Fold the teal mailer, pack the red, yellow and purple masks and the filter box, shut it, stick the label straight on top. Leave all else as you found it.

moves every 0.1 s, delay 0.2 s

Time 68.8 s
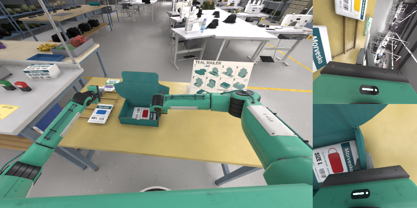C547 R505659373504593537599500489010e588582325 L403631408509544589505410544008e370621268

L487483446500505500500e464468453
L487483446500506500500e463458453
L489483447500508500500e464446456
L496484453500513500500e465431464
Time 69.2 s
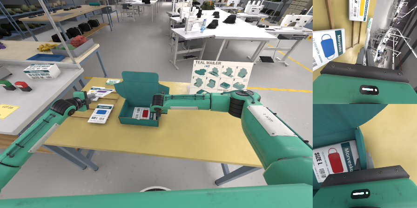C547 R505659374504593537599500489010e589582325 L396624384515544589507410543008e354611248

L504486463500518500500
L507491477499518500500
L507494489499516500500
L507495494500515500500e498488504
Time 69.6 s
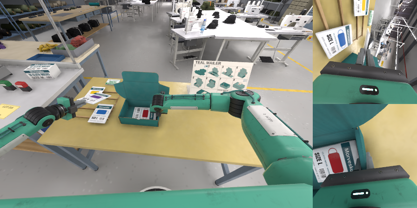C547 R505659374504593537599500489010e589582325 L393618365530544585515410541008e340584234

L509494494501516501500e502510501
L511494493500518500500
L512493493500520500500
L513493493501521500500
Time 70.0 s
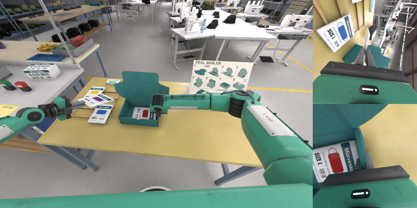C547 R505659374504593537599500489010e589582325 L395616362548545576524411538008e338574234

L513493493501521500500
L514494494500520500500
L519495498500520501500
L525496503500520501500
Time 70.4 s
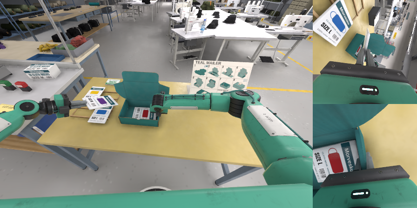C547 R505659374504593537599500489010e589582325 L400614359568545558534411529008e341585237

L533498509500520502500
L540498514500520502500
L545499518500519502500
L547499520499519502500
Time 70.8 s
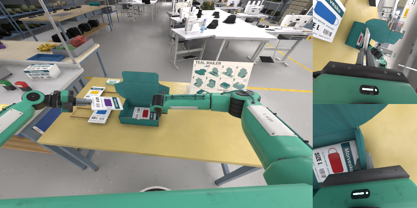C547 R506659374504593537599500489010e589582325 L410613360581546536542411518008e347596250

L549500521499520502500
L549503522500519503500
L546513521500517504500
L542524518500513504500
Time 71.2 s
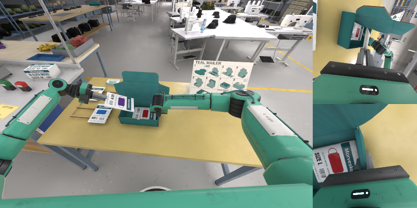C547 R505659374504593537599500489010e589582325 L430613369587548511548412506008e361604274

L539533512500508504500
L537537505501503503500e523511514
L533533499
L528525497500499501507
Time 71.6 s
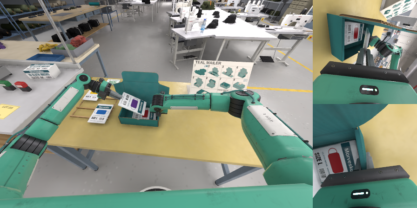C547 R505659373504593537599500489010e588582325 L448622376585553493553415496008e376607291

L522515497
L518509497500500500500
L515507498
L512507498500500501510
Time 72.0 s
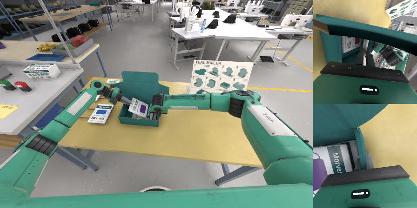C547 R505659373504593537599500489010e588582325 L459633376583555493555416496008e382612292

L506507499501500506500
L500508499501500511508
L497511500501500516500
L496515499501500518508
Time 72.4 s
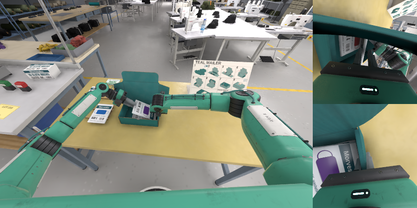C547 R505659373504593537599500489010e588582325 L464637375582557493557418495019e384613293

L497515500502500519500
L497516499502500520508
L497515499502500520500
L498515499501500519508
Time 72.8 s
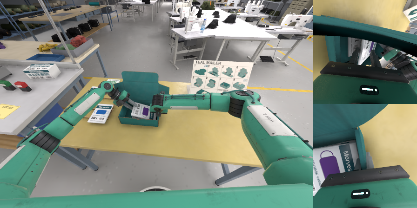C547 R505659373504593537599500489010e588582325 L462643375566575495575434494034e383609296

L499515500501500519500
L499515500502500519500
L498513499502500518500
L496508499501500515500
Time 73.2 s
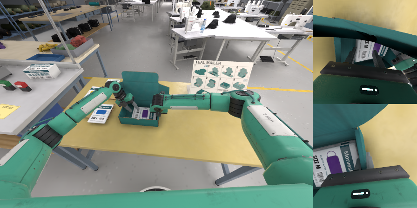C547 R505659373504593537599500489010e588582325 L461649375545589496589454493050e386605301

L492498500501499512500e504489509
L490489500501500508500e499487507
L492489500500500505500
L497495499500500502500
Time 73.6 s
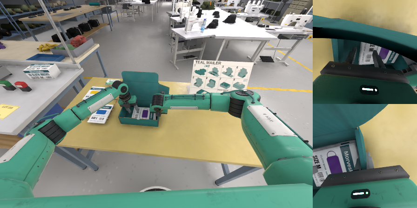C547 R505659373504593537599500489010e588582325 L459653376521598498597479492050e389601304

hold
hold
hold
hold
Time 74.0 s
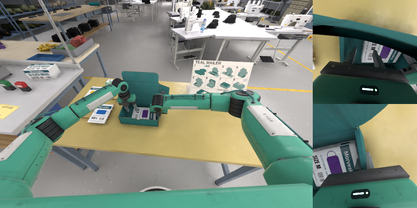C547 R505659373504593537599500489010e588582325 L457651376517599499598483492050e388599305

hold
L499499499
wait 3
L500481495
L498461491500499500500
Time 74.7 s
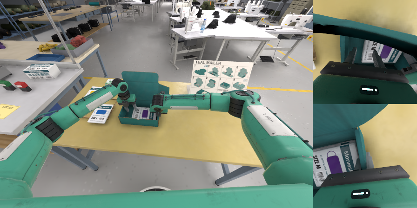C547 R505659373504593537599500489010e588582325 L457651376517599499598483492050e388599305

L488448492502495498500
L477450496503489496496
L459465507506481493500
L447481517508474490493e464495471
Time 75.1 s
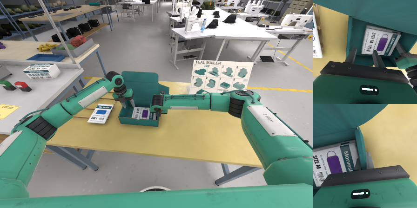C547 R505659373504593537599500489010e588582325 L455638373518598500598482495050e383595304

L439492522509471488500
L438494523509470488500
L438496523509470489500
L438499523510470489495
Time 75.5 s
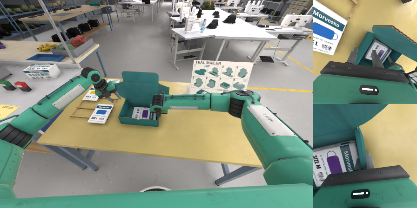C547 R505659373504593537599500489010e588582325 L431627381529593521589465529043e369592293

L437507523510470489500e482504472
L437515523510471490500e487506475
L438520523509471490500e492509479
L439523522509471489495e497512485
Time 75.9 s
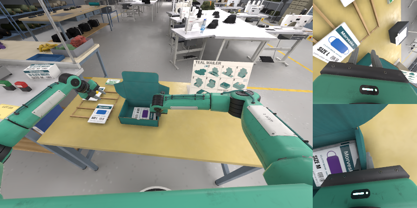C547 R505659373504593537599500489010e588582325 L408628390530585543567449555038e359594280

L440523521509472490500e500513488
L443522519509473491500e503513493
L450519516508477492500
L460516513506481493500
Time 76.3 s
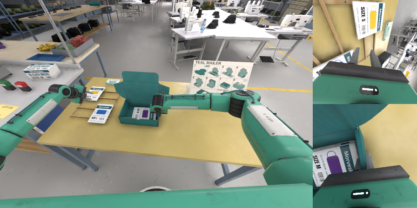C547 R505659373504593537599500489010e589582325 L379638400518573566528432568033e356597272

L478509507504489496500
hold
hold
L502499499500500501500
